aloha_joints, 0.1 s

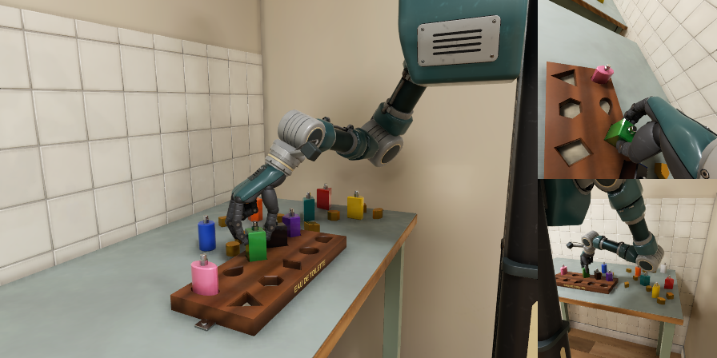R joints 31 21 -73 115 15 -72 35, 368 120 70, 0 -1 -100, 71 70 -1, 28, tips 15 25 124, 24 68 125, 6 68 126, -10 42 56, -22 41 51. Torso joints 843. Base. Camera -19 734 316, 49 -85 -18, -87 -49 -3
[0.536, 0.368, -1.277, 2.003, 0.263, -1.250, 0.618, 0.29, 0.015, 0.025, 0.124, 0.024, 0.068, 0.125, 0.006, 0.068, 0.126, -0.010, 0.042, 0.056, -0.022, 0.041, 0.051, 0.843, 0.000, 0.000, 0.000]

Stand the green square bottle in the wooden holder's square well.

[0.523, 0.370, -1.284, 1.980, 0.247, -1.218, 0.612, 0.14, 0.017, 0.053, 0.115, 0.022, 0.053, 0.121, 0.006, 0.053, 0.120, -0.010, 0.042, 0.056, -0.021, 0.041, 0.051, 0.843, 0.000, 0.000, 0.000]
